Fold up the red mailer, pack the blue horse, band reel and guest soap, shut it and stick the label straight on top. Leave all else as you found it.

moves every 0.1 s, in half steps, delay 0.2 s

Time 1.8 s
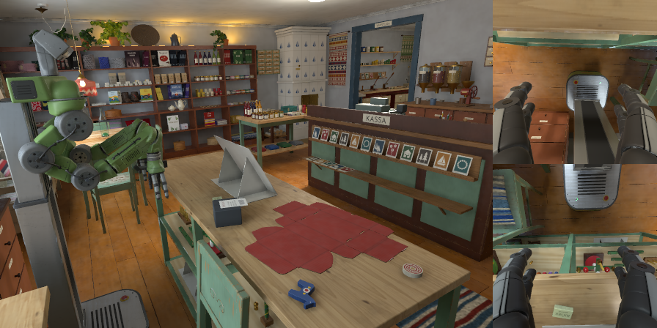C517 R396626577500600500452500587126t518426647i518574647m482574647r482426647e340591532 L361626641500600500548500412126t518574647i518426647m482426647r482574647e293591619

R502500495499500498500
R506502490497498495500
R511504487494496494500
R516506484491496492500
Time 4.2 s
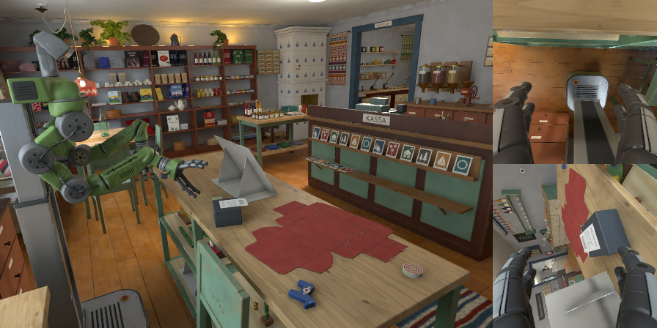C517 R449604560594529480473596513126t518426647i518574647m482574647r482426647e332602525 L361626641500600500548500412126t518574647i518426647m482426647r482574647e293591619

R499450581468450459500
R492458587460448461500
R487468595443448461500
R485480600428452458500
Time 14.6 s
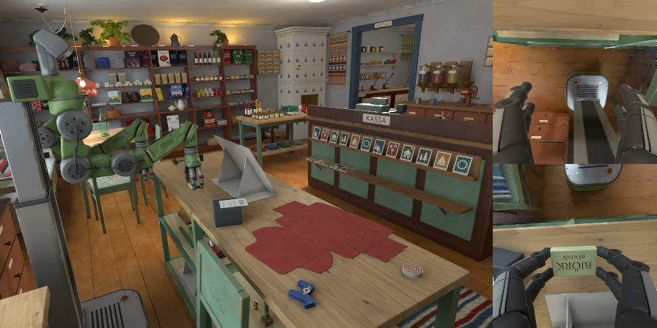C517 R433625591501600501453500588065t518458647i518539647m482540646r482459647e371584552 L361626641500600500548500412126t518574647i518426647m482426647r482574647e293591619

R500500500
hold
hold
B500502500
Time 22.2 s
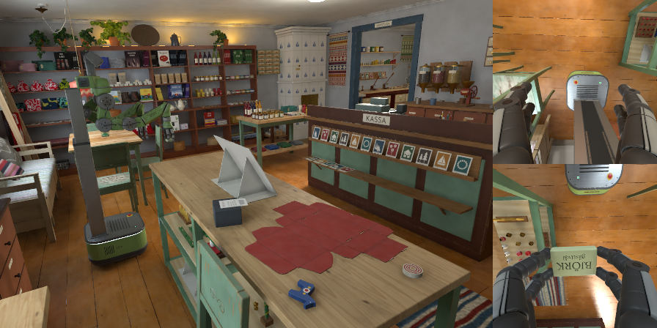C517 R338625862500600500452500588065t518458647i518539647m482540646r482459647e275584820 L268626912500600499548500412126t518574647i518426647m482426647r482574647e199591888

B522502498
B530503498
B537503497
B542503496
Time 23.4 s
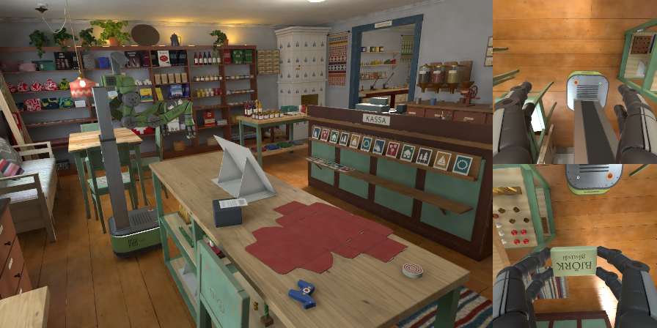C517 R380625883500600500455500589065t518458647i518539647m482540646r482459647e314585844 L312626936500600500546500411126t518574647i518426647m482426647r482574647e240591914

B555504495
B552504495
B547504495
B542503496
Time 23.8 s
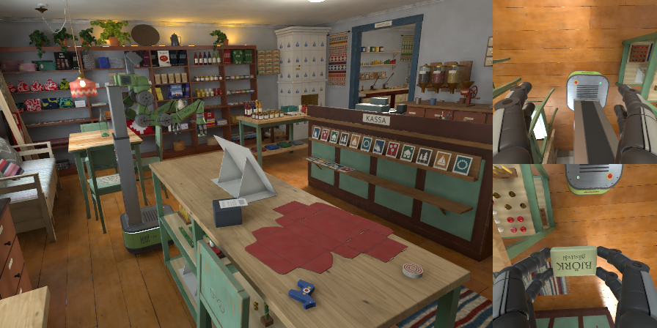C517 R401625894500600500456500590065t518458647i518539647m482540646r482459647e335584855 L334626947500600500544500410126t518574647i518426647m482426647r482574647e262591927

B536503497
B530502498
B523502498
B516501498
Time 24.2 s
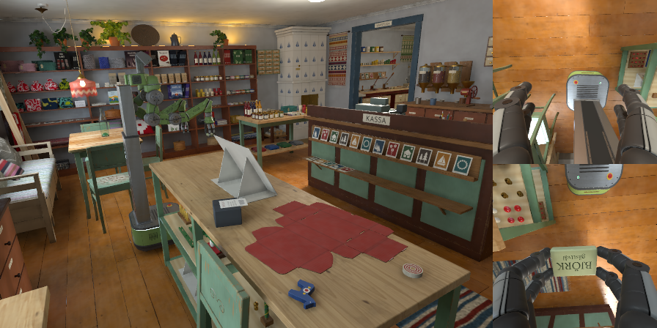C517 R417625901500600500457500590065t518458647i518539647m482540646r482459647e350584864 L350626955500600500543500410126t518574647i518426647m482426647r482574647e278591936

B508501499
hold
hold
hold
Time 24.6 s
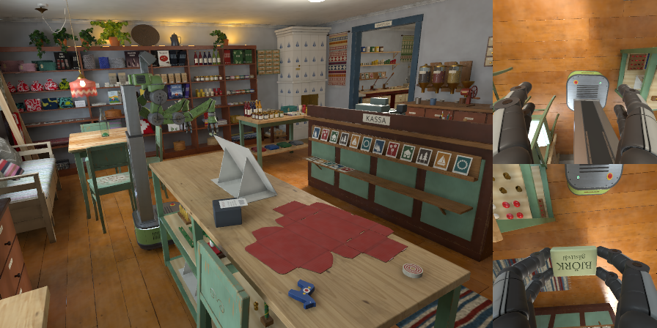C517 R422625904500600500457500590065t518458647i518539647m482540646r482459647e357584867 L355626958500600500543500410126t518574647i518426647m482426647r482574647e285591940

hold
hold
hold
B505501497
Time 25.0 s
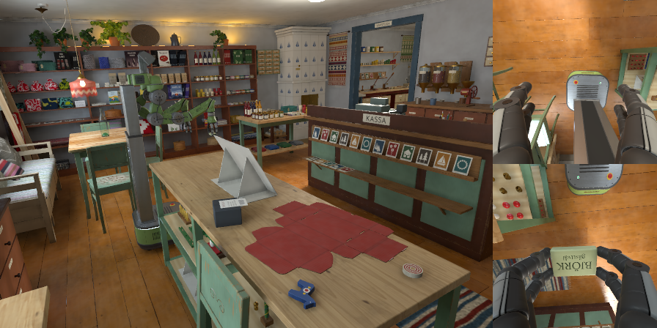C517 R421625903500600500457500590065t518458647i518539647m482540646r482459647e357584867 L355626958500600500543500410126t518574647i518426647m482426647r482574647e285591940

B512504493
B521507489
B529509485
B537510480
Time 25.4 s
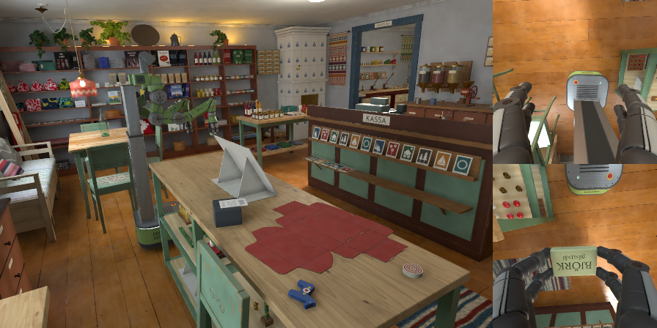C517 R423624903501600501458500591065t518458647i518539647m482540646r482459647e358584868 L357626959500600500542500409126t518574647i518426647m482426647r482574647e287591941

B543512477
B549514474
B553515472
B556515469
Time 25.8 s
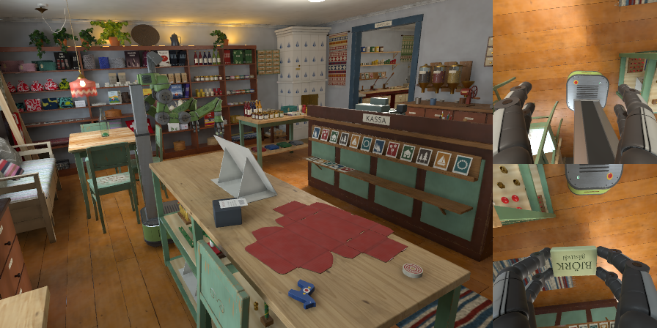C517 R440625907500600500465500594065t518458647i518539647m482540646r482459647e373585877 L378626967500600500535500406126t518574647i518426647m482426647r482574647e307591955

B558516468
B559517468
B560517468
B559516468
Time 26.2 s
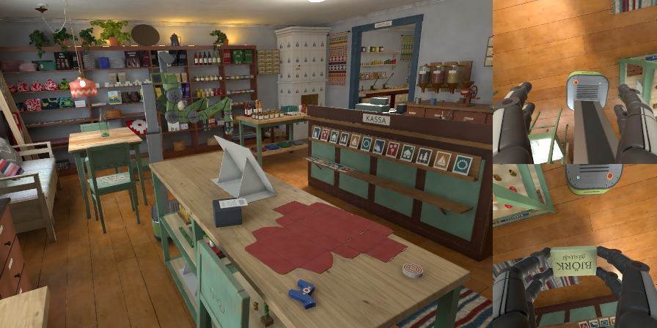C517 R461625910500600500474500597065t518458647i518539647m482540646r482459647e391585885 L405626975500600500526500404126t518574647i518426647m482426647r482574647e333591969

B557515469
B552515472
B547514474
B541512477
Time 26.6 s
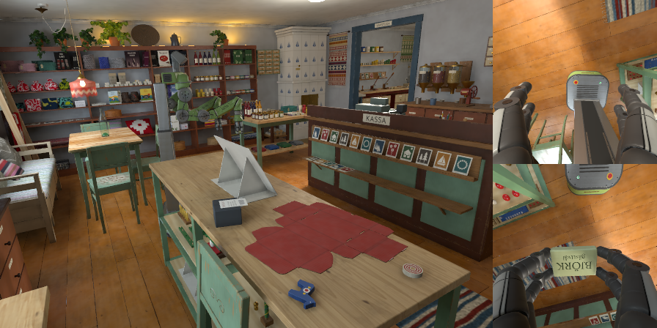C517 R479625910500600500482500598065t518458647i518539647m482540646r482459647e405584890 L429626980500600500518500402126t518574647i518426647m482426647r482574647e353591979

B535510481
B527508486
B520506490
B511503494
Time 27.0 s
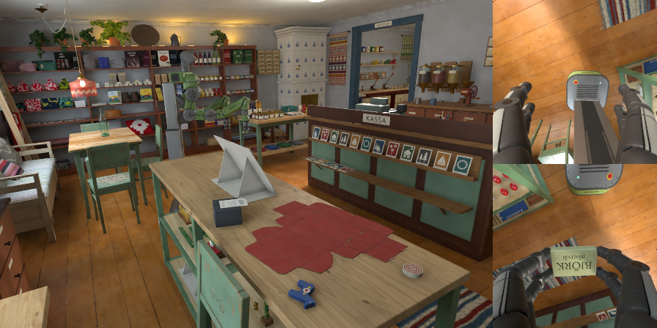C517 R494625910500600500488500599065t518458647i518539647m482540646r482459647e419584895 L448626982500600500512500401126t518574647i518426647m482426647r482574647e373591986

B505502496
B505504492
B511509482
B519515470
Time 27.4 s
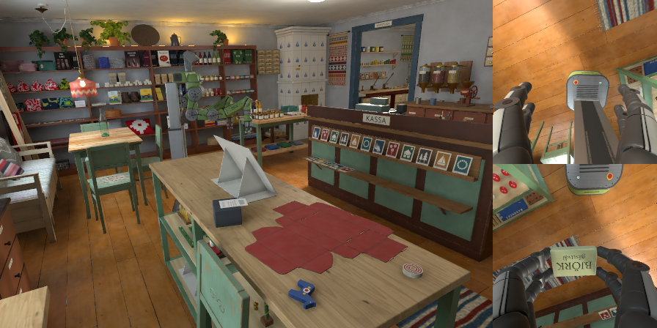C517 R497625909500600500490500599065t518458647i518539647m482540646r482459647e424584896 L453626982500600500510500401126t518574647i518426647m482426647r482574647e380591989

B527521460
B534526451
B540530443
B545532435
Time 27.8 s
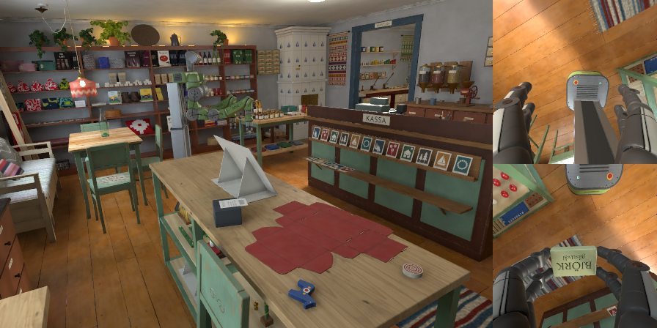C517 R501624904501600500500500600065t518458647i518539647m482540646r482459647e427585898 L464626981500600500501500400126t518574647i518426647m482426647r482574647e391591994

B549535429
B552537424
B554538421
B555539420
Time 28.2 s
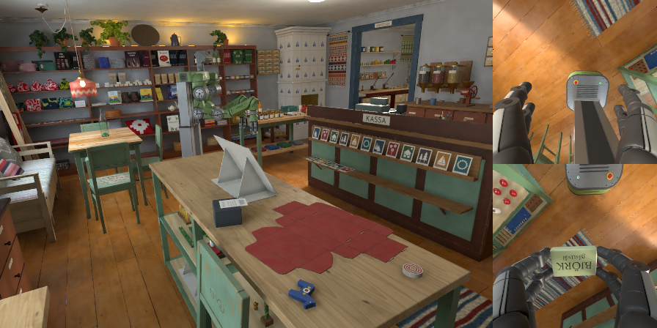C517 R511625894501600500519500598065t518458647i518539647m482540646r482459647e437585902 L490626977500600500481500402126t518574647i518426647m482426647r482574647e419591999

B555539419
B554539420
B552537424
B549535428
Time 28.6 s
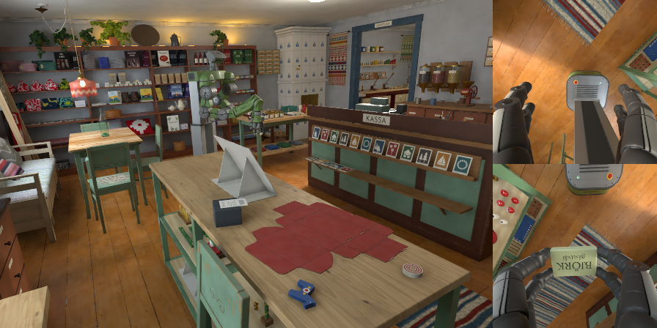C517 R519625879500600500542500591065t518458647i518539647m482540646r482459647e449585904 L518626965500600500458500409126t518574647i518426647m482426647r482574647e455591999

B545532435
B540529442
B534525450
B527521458
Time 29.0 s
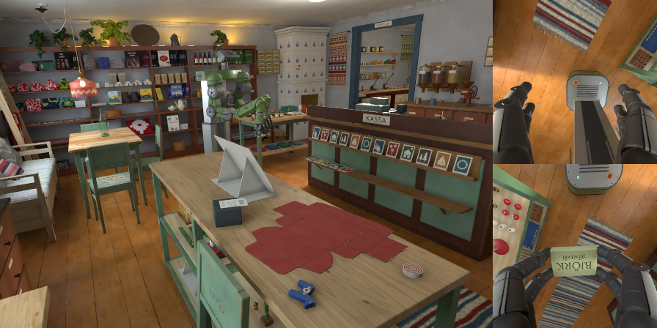C517 R524625863500600500561500579065t518458647i518539647m482540646r482459647e462584904 L542626947500600500439500421126t518574647i518426647m482426647r482574647e494591999

B520516468
B513511480
B506505491
B504503494
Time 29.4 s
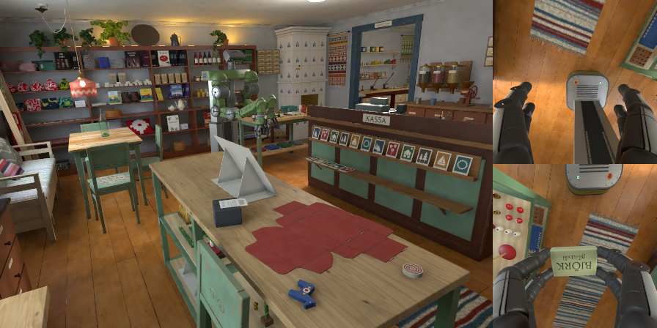C517 R524625855500600500569500572065t518458647i518539647m482540646r482459647e466584903 L551626937500600500431500427126t518574647i518426647m482426647r482574647e508591996

B507507489
B513514478
B520520468
B527525459
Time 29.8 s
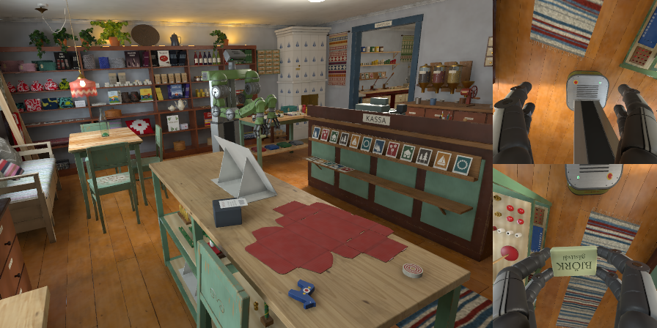C517 R523624854501600500571499571065t518458647i518539647m482540646r482459647e467584902 L551626935500600500429500429126t518574647i518426647m482426647r482574647e511591995

B533530451
B538535443
B543538435
B546541430
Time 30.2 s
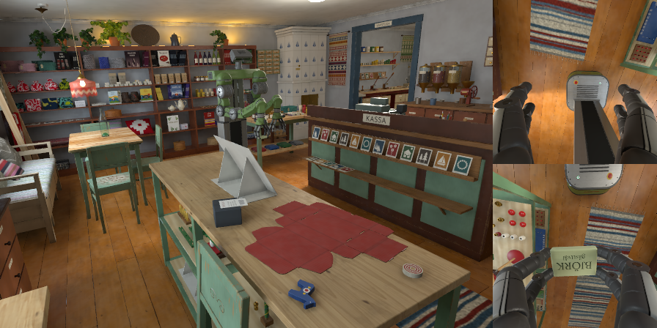C517 R524625846500600500579500561065t518458647i518539647m482540646r482459647e474584902 L563626923500600500421500439126t518574647i518426647m482426647r482574647e528591989

L500500500 B549543426
B552546422
B553546420
B554547419
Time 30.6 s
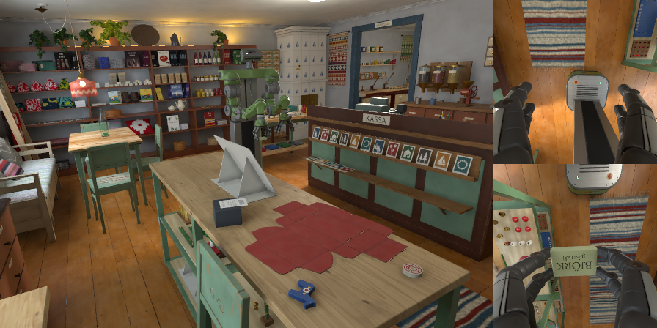C517 R523625834500600500590500543065t518458647i518539647m482540646r482459647e485585899 L577626901500600500410500457126t518574647i518426647m482426647r482574647e556591973

B554546420
B554545420
B552544423
B547542429
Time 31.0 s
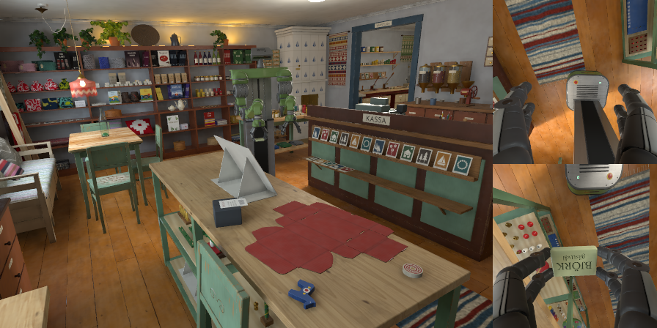C517 R515624821501600499599499517065t518458647i518539647m482540646r482459647e500584890 L585625870501600499402501483126t518574647i518426647m482426647r482574647e589591940

B543539434
B539536440
B533531448
B527526456
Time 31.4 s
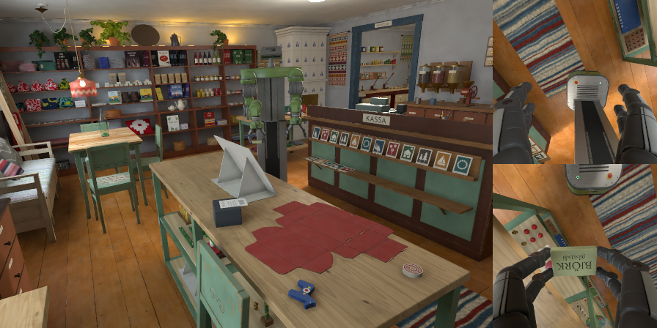C517 R513625809500600500600500500065t518458647i518539647m482540646r482459647e507584883 L590626846500600500400500500126t518574647i518426647m482426647r482574647e602591919

B522520465
B516515474
B510510484
B505506492
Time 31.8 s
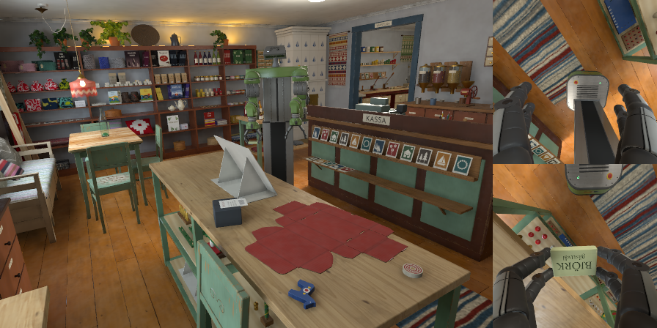C517 R506624805500600499599500487065t518458647i518539647m482540646r482459647e511584877 L588626831500600500401500512126t518574647i518426647m482426647r482574647e610591900

B505505495
B507509492
B511517486
B515523481
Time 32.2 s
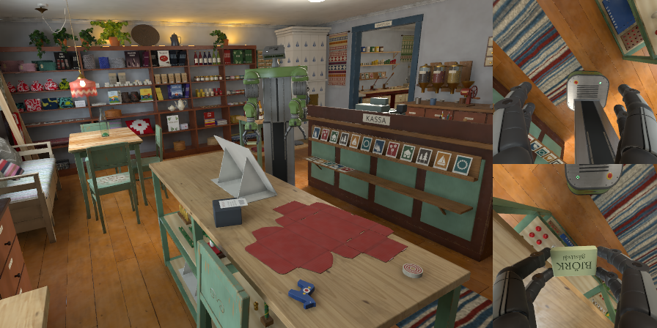C517 R504625803501600499599499485065t518458647i518539647m482540646r482459647e512584876 L587626828501600500401501515126t518574647i518426647m482426647r482574647e612591896

B519529476
B524534471
B528539465
B532544461
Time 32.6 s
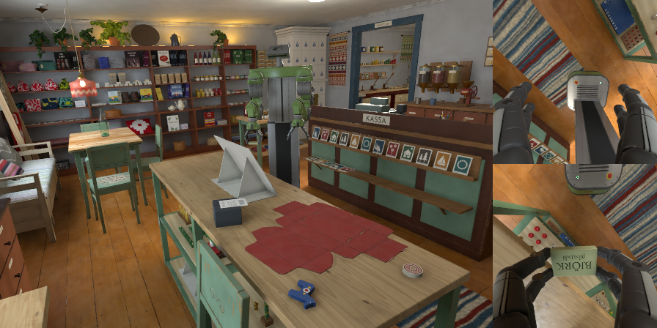C517 R508624797500600499597500477065t518458647i518539647m482540646r482459647e521584870 L592626816500600500403500522126t518574647i518426647m482426647r482574647e621591882

B534548458
B537551455
B540554451
B541556450
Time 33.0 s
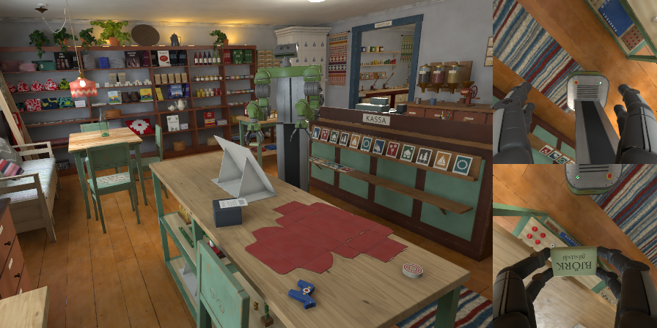C517 R510624789500600499594500467065t518458647i518539647m482540646r482459647e529584861 L595626799500600500405500533126t518574647i518426647m482426647r482574647e630591865

B545560448
B544559448
B543558447
B541556448
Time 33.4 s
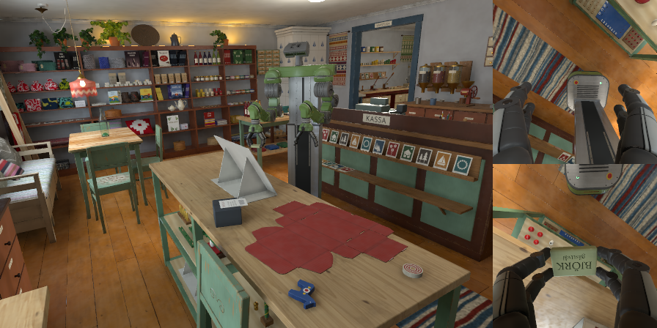C517 R512625776500600500588500453065t518458647i518539647m482540646r482459647e541584848 L597626772500600500411500546126t518574647i518426647m482426647r482574647e642591835

B541555449
B540554451
B538553453
B535549457
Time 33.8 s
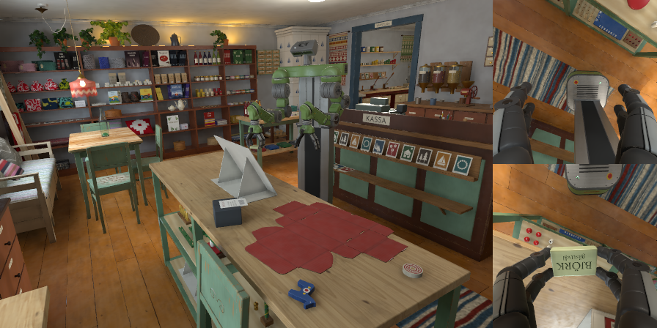C517 R510624764500600499579500439065t518458647i518539647m482540646r482459647e552585827 L594626746500600500421500561126t518574647i518426647m482426647r482574647e650591795

B533545460
B529541464
B525536468
B521530473
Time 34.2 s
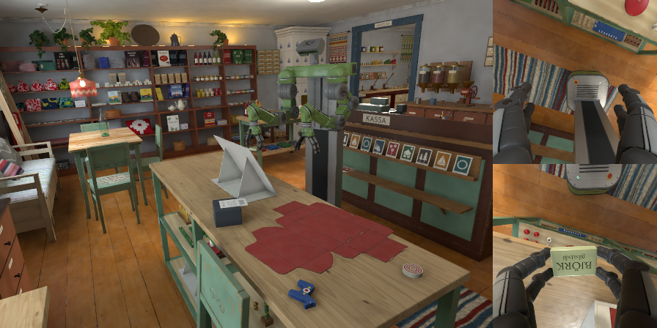C517 R508624755500600500572500431065t518458647i518539647m482540646r482459647e557585815 L590626728500600500428500569126t518574647i518426647m482426647r482574647e651591774

B517525478
B513519484
B509512489
B504506495
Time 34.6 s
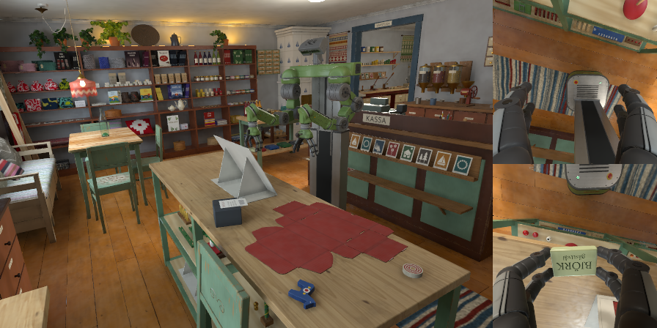C517 R507625750500600500567500425065t518458647i518539647m482540646r482459647e560585805 L586626717500600500433500575126t518574647i518426647m482426647r482574647e650591756

B501504498
B501507499
B504514497
B506522495
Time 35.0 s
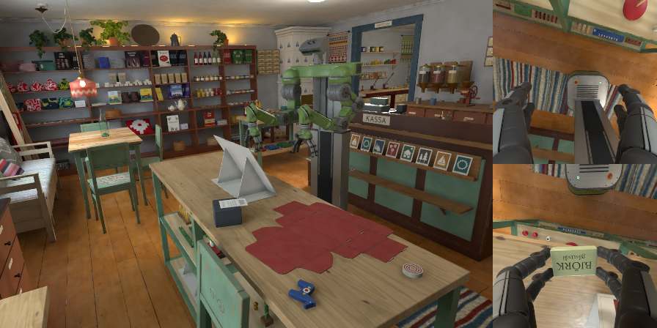C517 R506625749500600499565499424065t518458647i518539647m482540646r482459647e561584801 L585625714500600500434500576126t518574647i518426647m482426647r482574647e650591751

B508529493
B509536492
B510541491
B511546490
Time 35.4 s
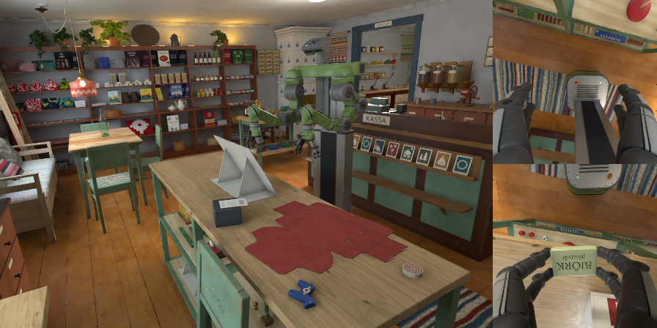C517 R510625741500600500564500423065t518458647i518539647m482540646r482459647e564584795 L588626706500600500436500577126t518574647i518426647m482426647r482574647e653591743

B512550489
B513555489
B514560488
B515563486
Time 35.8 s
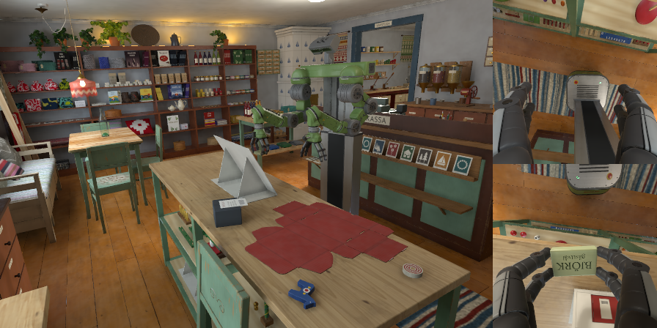C517 R518625724500600499561500421065t518458647i518539647m482540646r482459647e576584774 L595626686500600500439500579126t518574647i518426647m482426647r482574647e662591719

B516566485
B517567485
B519568484
B520568483
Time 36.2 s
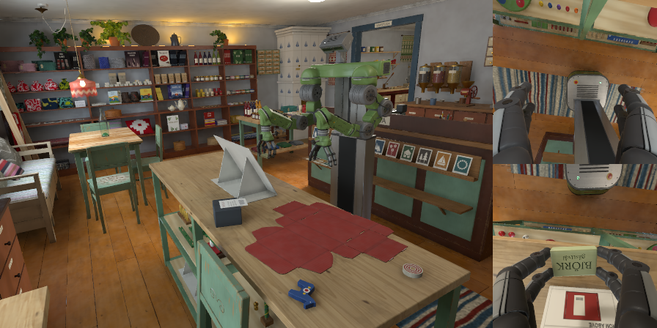C517 R527625705500600500558500419065t518458647i518539647m482540646r482459647e585584758 L603626664500600500441500581126t518574647i518426647m482426647r482574647e670591700

B520569483
R504502503 B519568484
B518567484
B517566485
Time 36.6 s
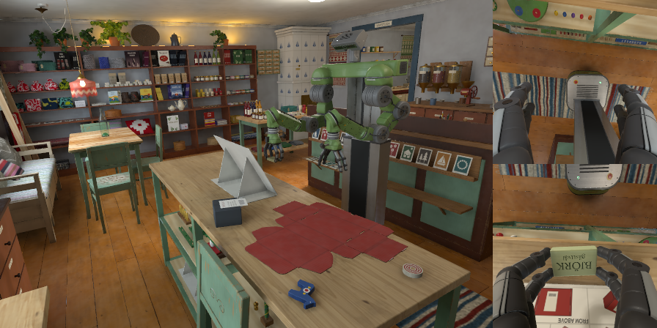C517 R537625681500600500554500416065t518458647i518539647m482540646r482459647e599584727 L610626635500600500446500584126t518574647i518426647m482426647r482574647e680590663

B516563486
B515559486
B514554487
B513550488
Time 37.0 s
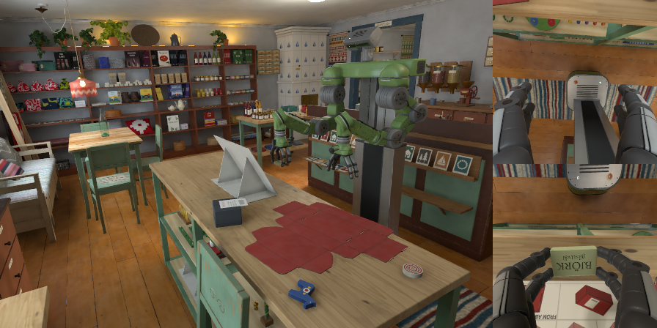C517 R544624662500600500551500414065t518458647i518539647m482540646r482459647e607584709 L615626614500600500449500586126t518574647i518426647m482426647r482574647e685590643

B512545490
B511540491
B509535492
B507528494
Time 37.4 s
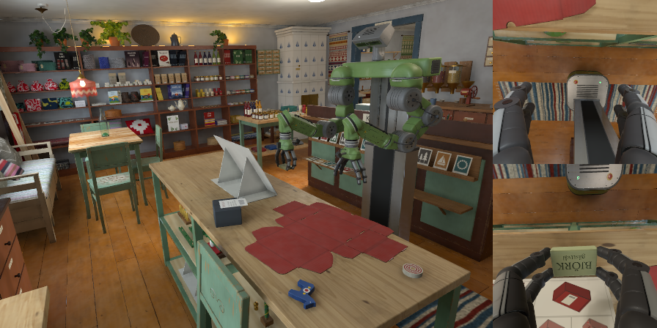C517 R549624644500600500547500412065t518458647i518539647m482540646r482459647e614584686 L618626593500600500452500588126t518574647i518426647m482426647r482574647e690590616

B505522495
B503514497
B502507498
hold
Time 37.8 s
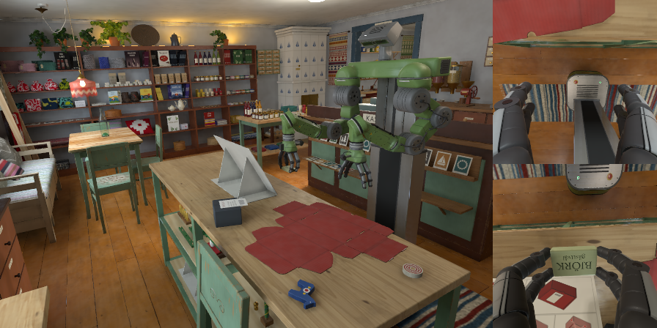C517 R551624636500600500546500411065t518458647i518539647m482540646r482459647e617584678 L620626585500600500454500589126t518574647i518426647m482426647r482574647e692590608

hold
hold
hold
hold
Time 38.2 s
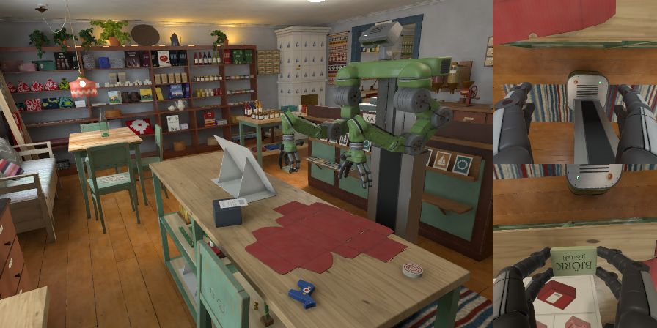C517 R551624637500600500546500411065t518458647i518539647m482540646r482459647e617584677 L619626585500600500454500589126t518574647i518426647m482426647r482574647e692590606

R500530496500498500500 L506502499
R492560493500496500500
R483578491
R482580492501498502500 L502502503
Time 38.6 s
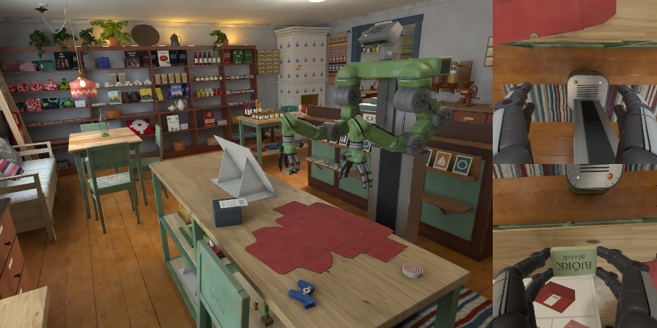C517 R550629636500600500547500412065t518458647i518539647m482540646r482459647e617586677 L620626584500600500454500589126t518574647i518426647m482426647r482574647e692590606

R488572495
R498556501
R505536502
R505522502
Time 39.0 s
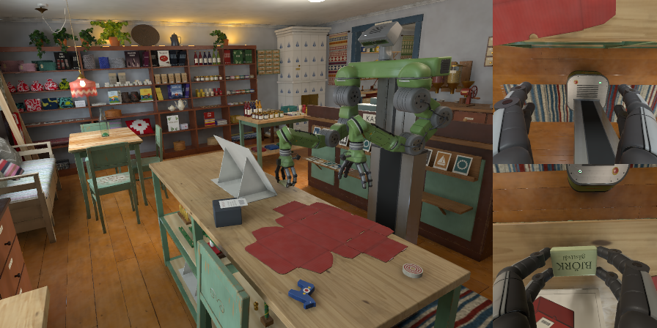C517 R546644634500600501548500412065t518458647i518539647m482540646r482459647e614594675 L619626584500600500454500589126t518574647i518426647m482426647r482574647e692590606

hold
R504504503
hold
hold
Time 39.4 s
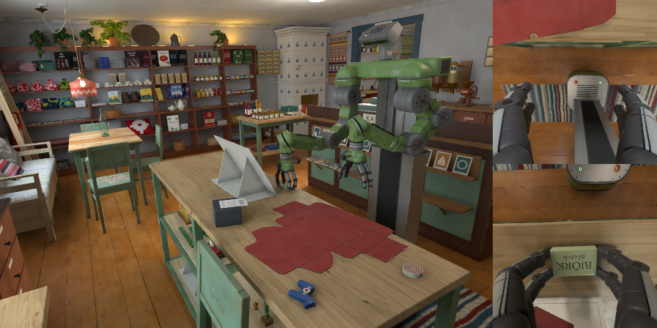C517 R547648634500600500548500412065t518458647i518539647m482540646r482459647e615597675 L619625584500600500454500589126t518574647i518426647m482426647r482574647e692590606

hold
hold
hold
R505502504
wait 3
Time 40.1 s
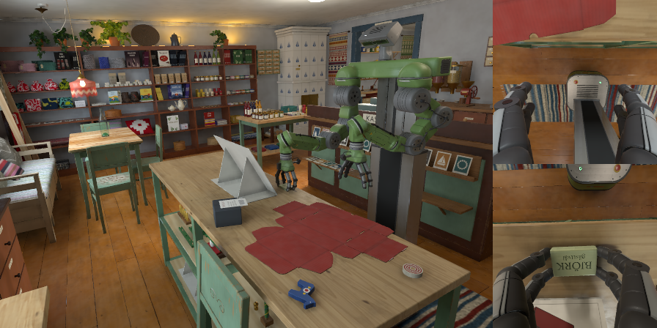C517 R547648634500600500548500412065t518458647i518539647m482540646r482459647e615597675 L619626584500600500454500589126t518574647i518426647m482426647r482574647e692590606

R505500502t500505500i500493499m500493500r500507500
R505498502t500501500i500499500m500499500r500501500
R504496503t500499500i500501500m500501500r500499500
R504496503t500498500i500501500m500502500r500498500
R504496503t500498500i500502500m500502500r500498500
R504490503t500497500i500503500m500503500r500497500
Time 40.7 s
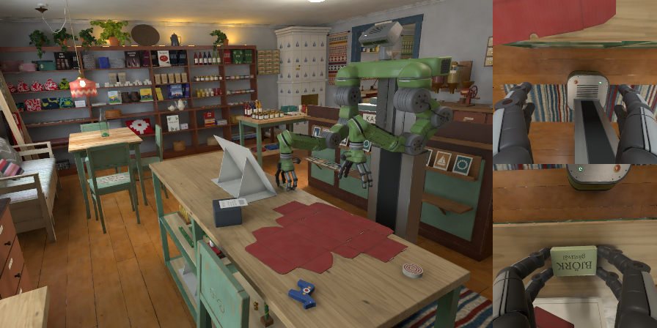C517 R547648634500600500548500412068t518457647i518541647m482542647r482457647e615597676 L619626584500600500454500589126t518574647i518426647m482426647r482574647e692590606

R504466503t500492500i500510500m500509500r500492500
R505444502500494500500t500487500i500515500m500514500r500487500
R505442504500474500500t500484500i500518500m500517500r500484500
R504452507500454500500t500489500
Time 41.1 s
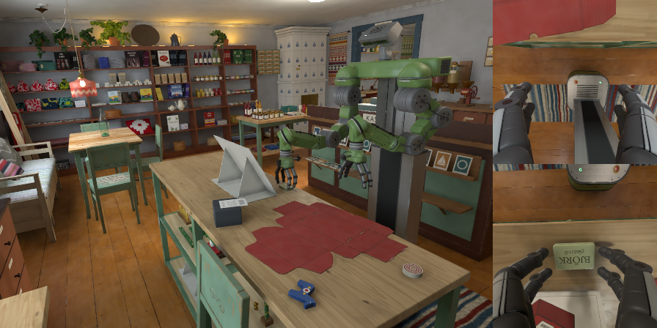C517 R547641634499600500549500413085t518449647i518549647m482550647r482450647e615593675 L619626584500600500454500589126t518574647i518426647m482426647r482574647e692590606

R502466508500438500500
R499474507500430500500
R499478507502428499500
R500480509502428499500e472484486
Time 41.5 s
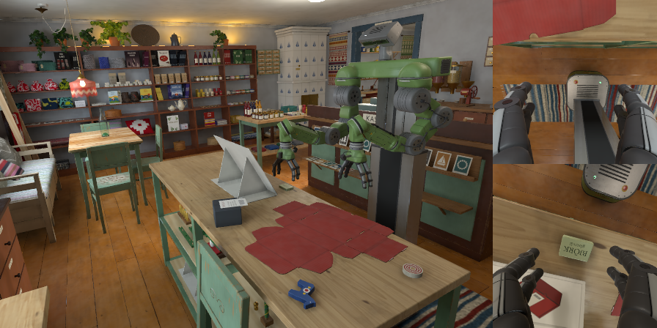C517 R547633635499600500576500435108t518438647i518562647m482561647r482439647e614591675 L619625584500600500454500589126t518574647i518426647m482426647r482574647e692590606

R500482509500428500500
R500480509500428500500
R499484510500426500500
R498484508500428500500
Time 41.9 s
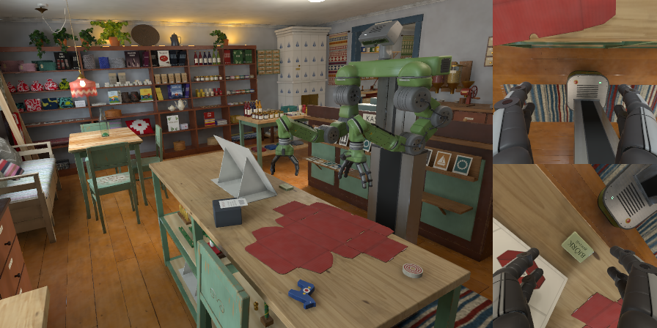C517 R545629636500600500599500484108t518438647i518562647m482561647r482438647e613589675 L619625584500600500454500589126t518574647i518426647m482426647r482574647e692590606

R498490508500428500500
R498492508501434502500
R499496507501458502500
R505500504500484500500
